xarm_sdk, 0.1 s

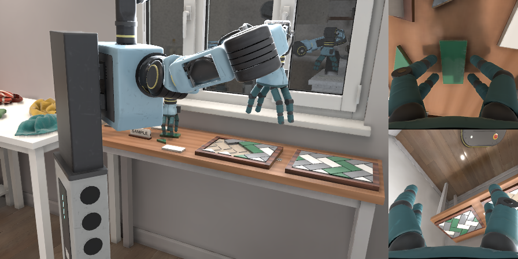R 353 -311 275, 0 0 -100, 0 100 0, 112, tips 19 -66 131, 19 66 131, -19 66 131, -19 -66 131. L 410 384 29, 0 0 -100, 71 71 0, 52, tips 19 35 131, 19 -34 131, -19 -34 131, -19 34 131. Base. Camera -346 -1017 506, 51 81 -28, 85 -53 3
right.set_servo_cartesian([352.9, -311.3, 274.7, 180.0, -0.1, 180.0])
right.set_gripper_position(850)
right.move_thumb(18.6, -65.9, 131.1)
right.move_index(18.6, 65.7, 131.2)
right.move_middle(-18.6, 65.7, 131.2)
right.move_ring(-18.6, -65.8, 131.2)
left.set_servo_cartesian([410.0, 384.5, 28.8, -180.0, 0.1, 135.1])
left.set_gripper_position(399)
left.move_thumb(18.6, 34.7, 130.9)
left.move_index(18.6, -33.8, 131.3)
left.move_middle(-18.6, -34.0, 131.3)
left.move_ring(-18.6, 34.4, 131.2)
base.move(0.0, 0.0, 0.0)

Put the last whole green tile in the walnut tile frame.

right.set_servo_cartesian([352.7, -311.3, 274.8, 179.9, -0.1, 180.0])
right.move_thumb(18.6, -65.8, 131.2)
right.move_ring(-18.6, -65.7, 131.2)
left.set_servo_cartesian([410.2, 385.0, 17.2, -180.0, 0.1, 135.0])
left.set_gripper_position(402)
left.move_thumb(18.5, 35.0, 131.0)
left.move_index(18.6, -34.3, 131.3)
left.move_middle(-18.6, -34.5, 131.3)
left.move_ring(-18.6, 35.0, 131.3)
